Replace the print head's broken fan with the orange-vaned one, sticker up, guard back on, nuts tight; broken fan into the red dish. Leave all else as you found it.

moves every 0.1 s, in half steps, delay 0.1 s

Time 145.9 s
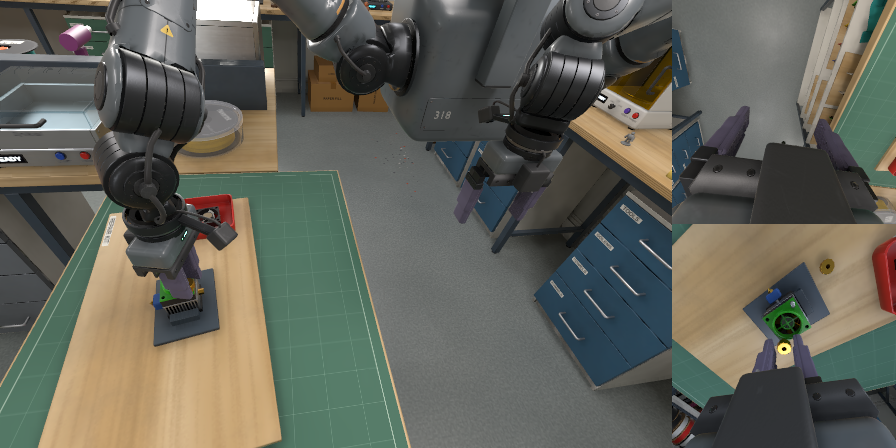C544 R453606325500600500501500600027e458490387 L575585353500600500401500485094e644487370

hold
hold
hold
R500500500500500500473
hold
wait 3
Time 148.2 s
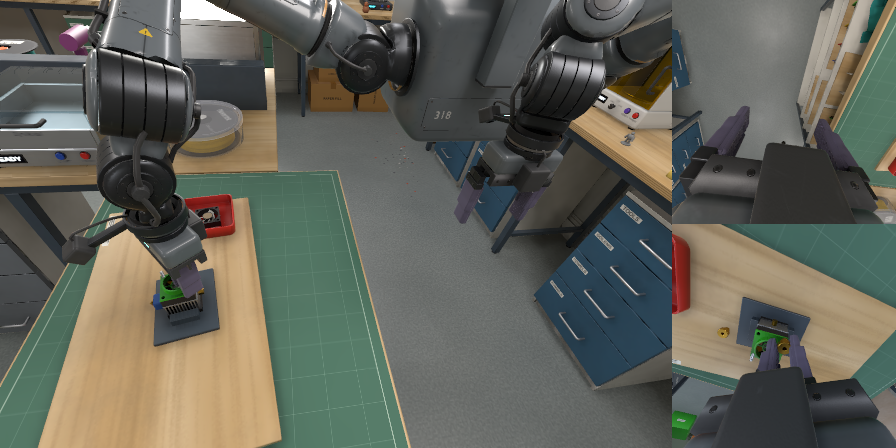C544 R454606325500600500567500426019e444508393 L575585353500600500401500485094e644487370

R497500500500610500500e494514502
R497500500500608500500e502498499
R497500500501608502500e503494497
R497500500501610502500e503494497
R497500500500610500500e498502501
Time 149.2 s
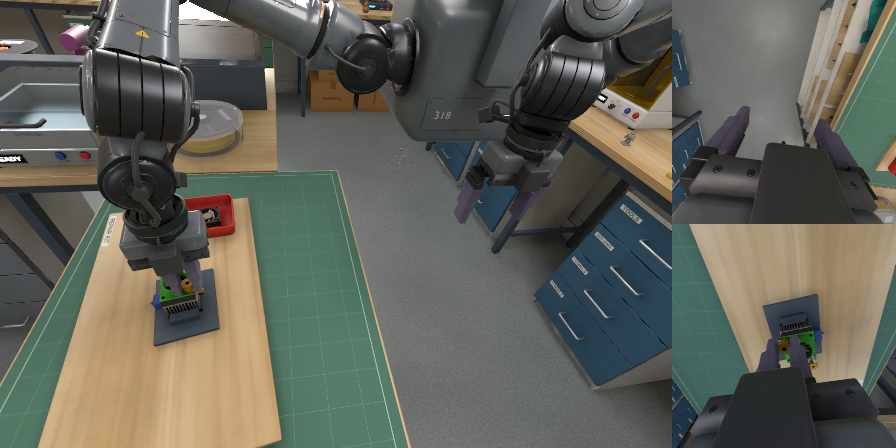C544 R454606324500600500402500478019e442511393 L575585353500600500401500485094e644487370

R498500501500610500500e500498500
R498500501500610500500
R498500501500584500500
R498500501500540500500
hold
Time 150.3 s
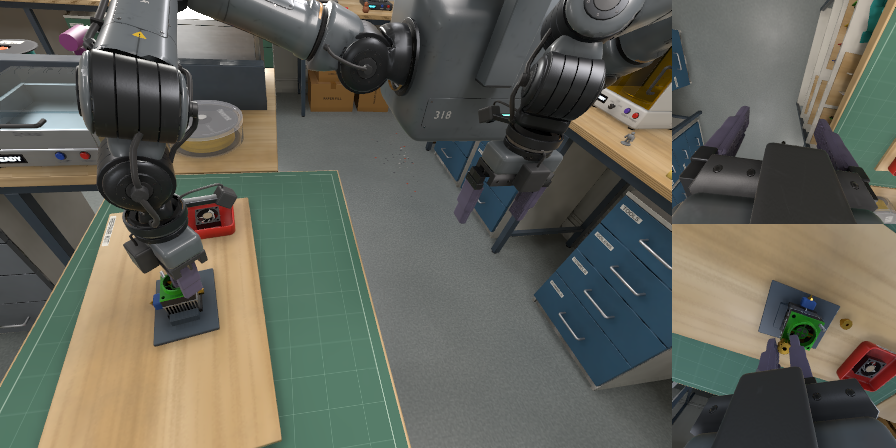C544 R453606324500600500423500564019e441514394 L575585353500600500401500485094e644486370

hold
hold
hold
R502500499500492500500
R502500499500454500500e509482498
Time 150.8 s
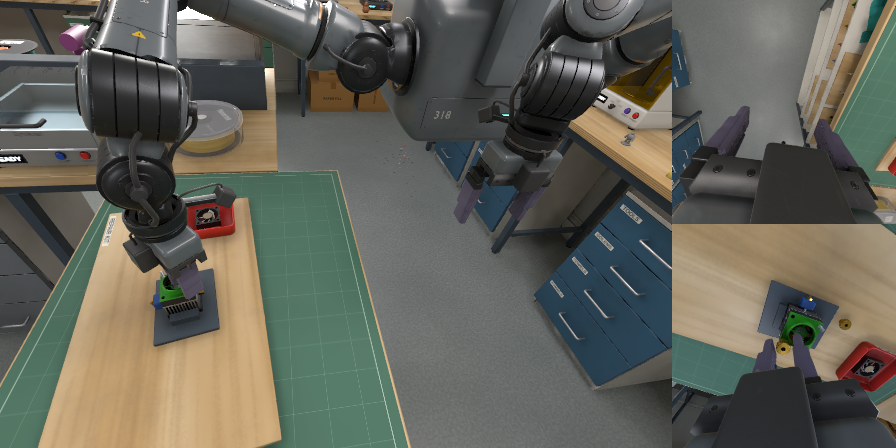C544 R453606325500600500422500563027e441514394 L575585353500600500401500485094e644486370

R500500500500412500500
R498500501500394500500
R500500500500390500500
R500500500500390500500e518468493
R500500500500390500500
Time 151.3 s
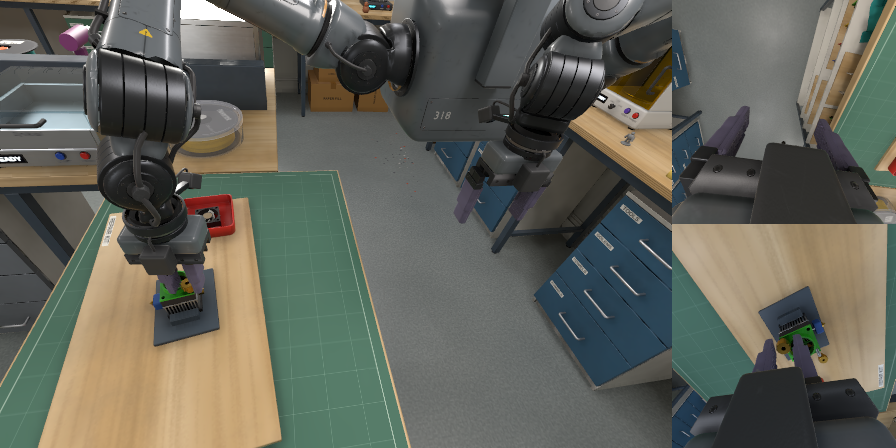C544 R453606325500600500402500482027e444508393 L575585353500600500401500485094e644487370

R501500502500392500500
R500500500500392500500
R500498500500390500500e525468490
R500498500500390500500
R500500500500392500500
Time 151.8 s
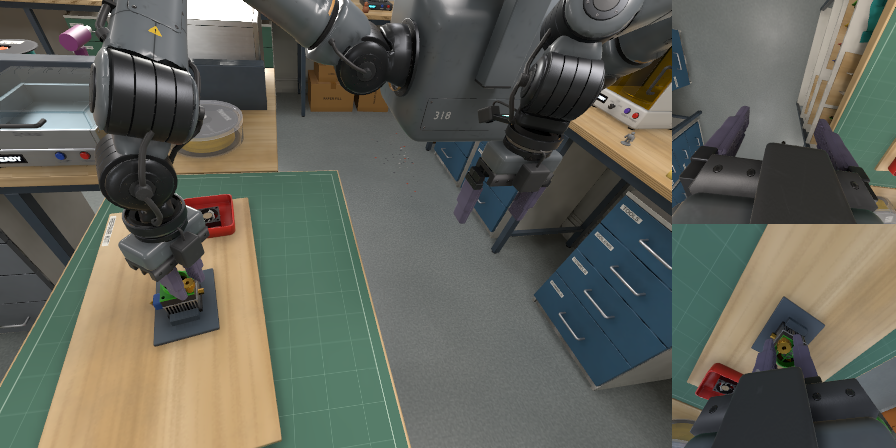C544 R453606325500600500466500406027e450499391 L575585353500600500401500485094e644487370

R500500500500392500500
R500500500500390500500e528470487
R500500500500390500500
R500500500500392500500
R500500500500392500500e509490495
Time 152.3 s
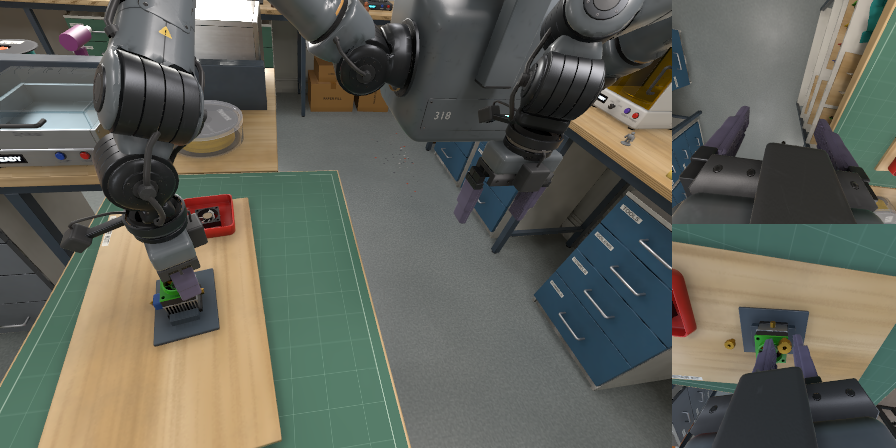C544 R453606325500600500564500424027e457492387 L575585353500600500401500485094e644487370

R500500500500390500500e497502503
R500500500500390500500e500500503
R500500500500390500500e497502503
R500500500500392500500e498500501
R499500498500392500500e498500501
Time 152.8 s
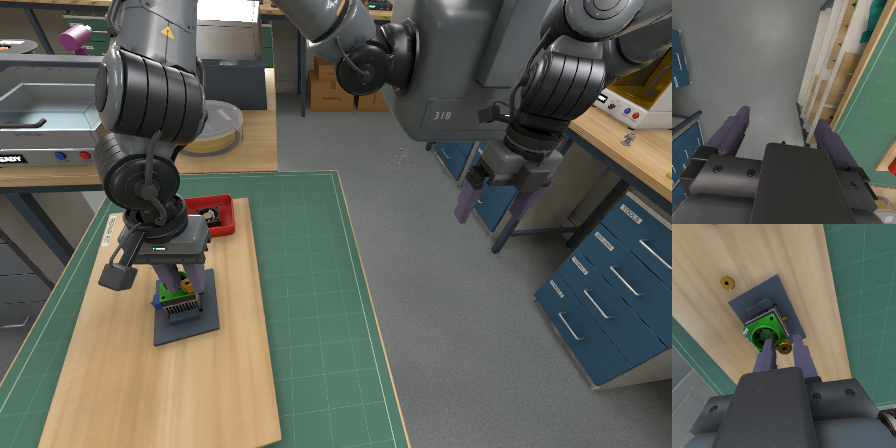C544 R453606325500600500598500518027e458491387 L575585353500600500401500485094e644487370

R500500500500392500500e497502503
R500500500500390500500e500498500
R500500500500398500500e497502503
R500500500500438500500
R500500500500478500500e494506502
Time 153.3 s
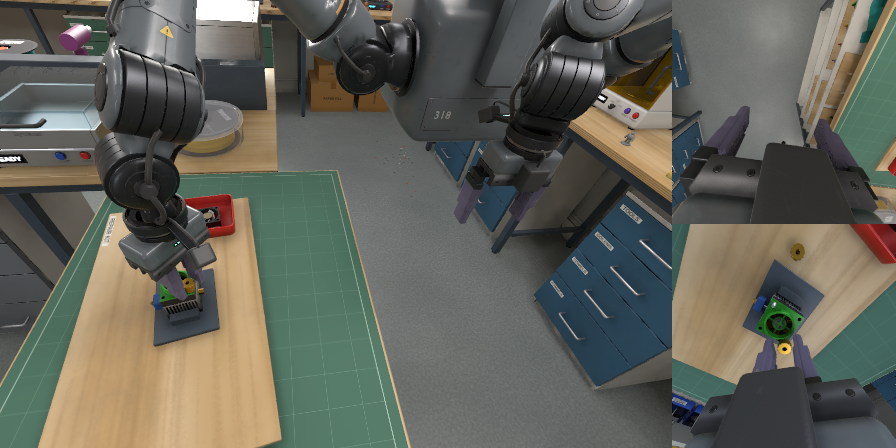C544 R453606325500600500541500591027e458491387 L575585353500600500401500485094e644487370

hold
hold
R500500500500500500473
hold
hold
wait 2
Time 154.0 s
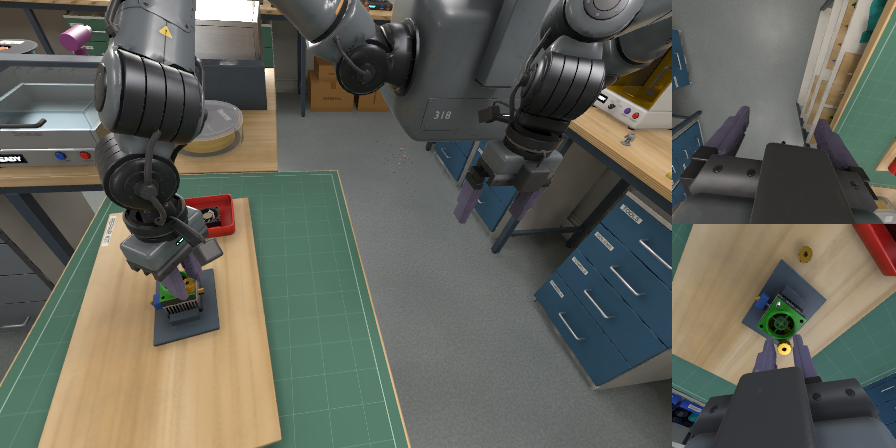C544 R453606325500600500537500593021e457491387 L575585353500600500401500485094e644487370

hold
R500498500500508500500
R500498500500548500500
R500500500500588500500
R500500500500606500500
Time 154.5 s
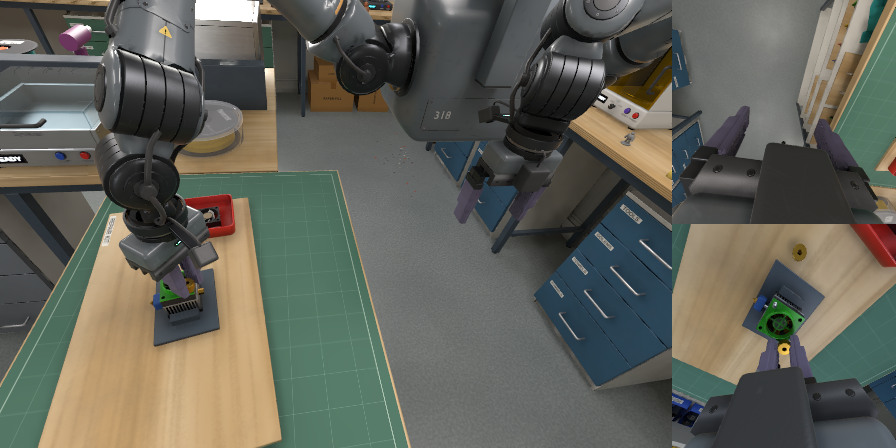C544 R453606325500600500551500586019e456492388 L575585353500600500401500485094e644487370

R499498498499608498500
R499500498499608498500
R499500498500610500500
R499500498500610500500
R499500498500610500500
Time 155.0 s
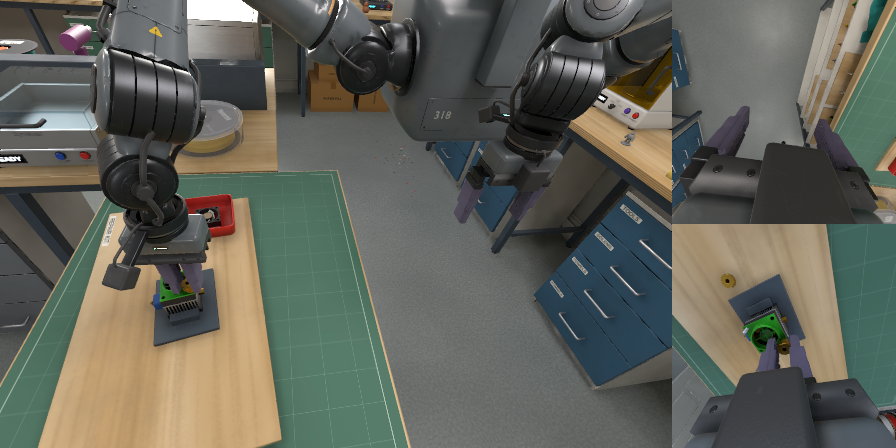C544 R454606325500600500600500501019e449500391 L575585353500600500401500485094e644487370

R499500498500610500500
R497500500500610500500
R497500500500608500500e487524506
R497500500500608500500
R497500500500610500500
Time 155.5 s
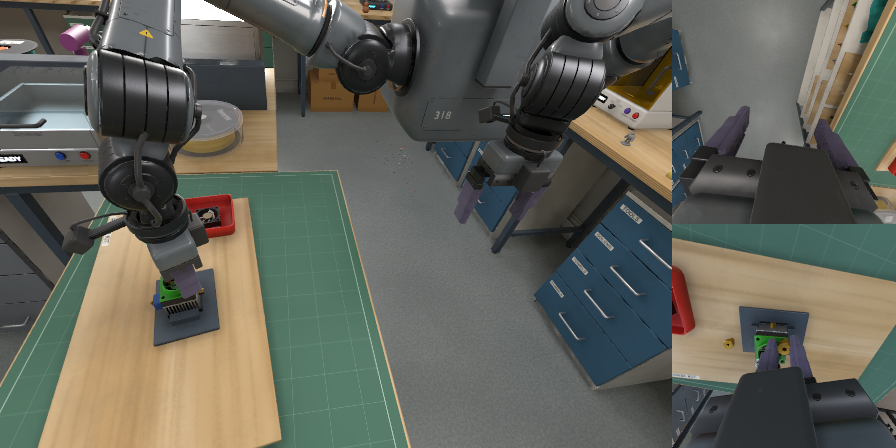C544 R454606325500600500551500414019e444508393 L575585353500600500401500485094e644487370

R497500500500610500500e497506503
R497500500500608500500
R496500501500608500500e500498500
R496500501500610500500e503494500
R496500501501610502500e500500500
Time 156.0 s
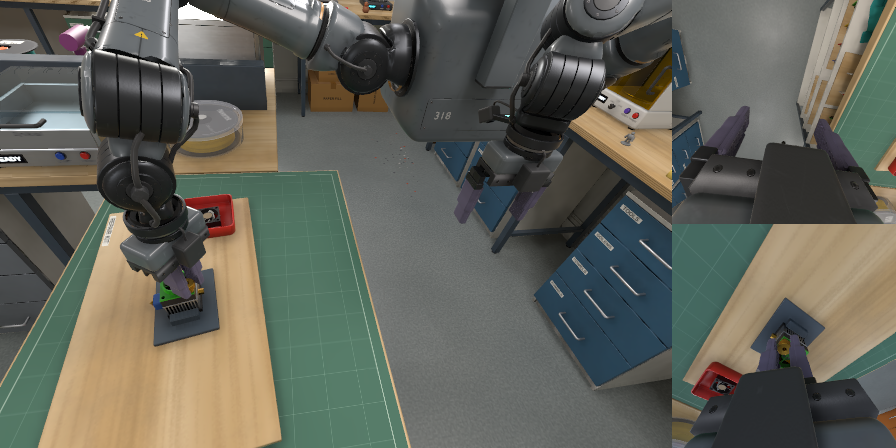C544 R454606324501600500451500413019e442512394 L575585353500600500401500485094e644487370

R497500503501610502500e502498499
R497500503501610502500e502496499
R497500503500610500500e504492499
R497500503500610500500
R498500501502608499500e496510501
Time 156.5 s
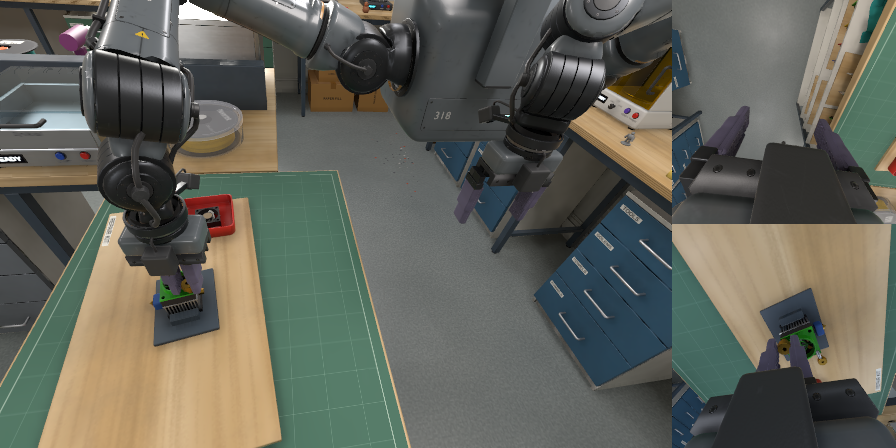C544 R454606324500600499400500499019e442511394 L575585353500600500401500485094e644487370

R498498501502602499500e502496499
R498498501500564500500
hold
hold
hold
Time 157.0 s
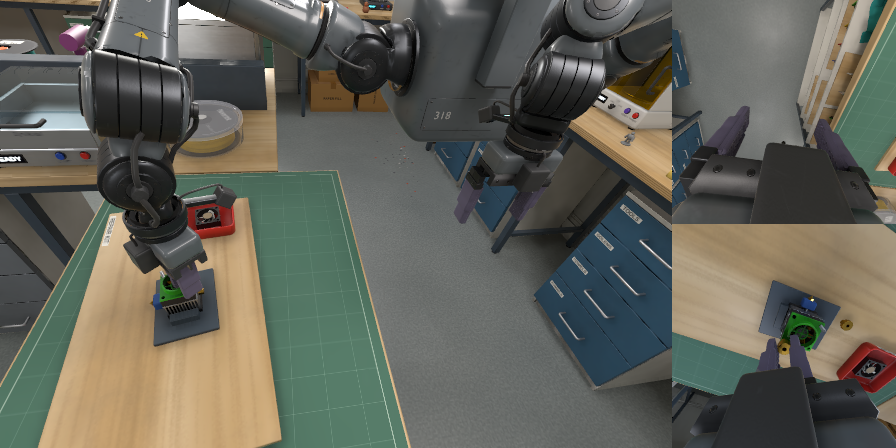C544 R453606324500600500423500564019e442512394 L575585353500600500401500485094e644487370

R498498501500500500510
R500498503500500500508
hold
R500500500
R500502500500474500500
R500500500500432500500e512478493
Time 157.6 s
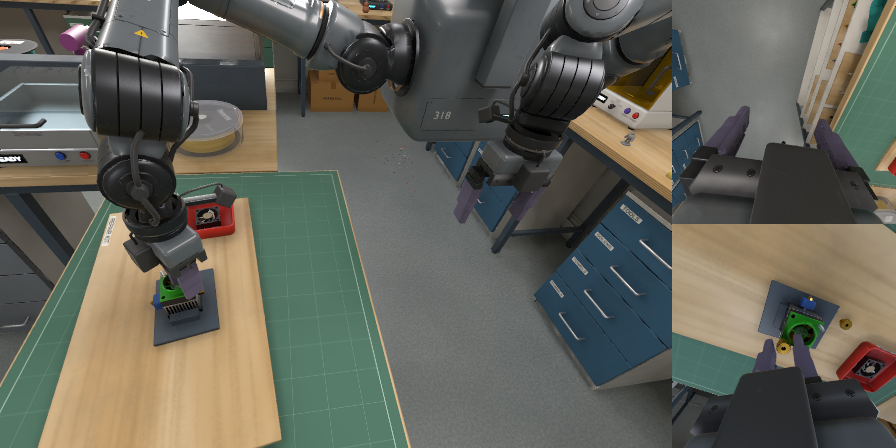C544 R453606325500600500421500562027e442512394 L575585353500600500401500485094e644487370

R500500500501404502500
R502500499500396500500
R500500500500396500500
R500500500500396500500e521468493
R500500500500396500500
